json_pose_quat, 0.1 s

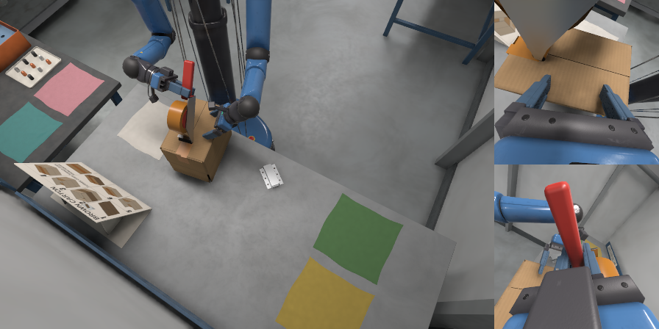R 402 -83 381, 54 83 -12, 68 -34 65, 26. L 443 -35 222, -24 -67 -70, -94 34 0, 94. Base. Camera 1120 73 1239, -43 1 -90, 13 99 -5
{"right": {"position": [0.402, -0.083, 0.381], "rotation": [0.094, -0.492, -0.566, -0.655], "gripper": 0.026}, "left": {"position": [0.443, -0.035, 0.222], "rotation": [0.315, 0.528, -0.757, 0.221], "gripper": 0.094}, "base": [0.000, 0.000, 0.000]}

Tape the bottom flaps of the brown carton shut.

{"right": {"position": [0.404, -0.083, 0.380], "rotation": [0.101, -0.498, -0.563, -0.652], "gripper": 0.000}, "left": {"position": [0.452, -0.039, 0.216], "rotation": [0.312, 0.530, -0.757, 0.219]}, "base": [-0.008, 0.005, 0.000]}
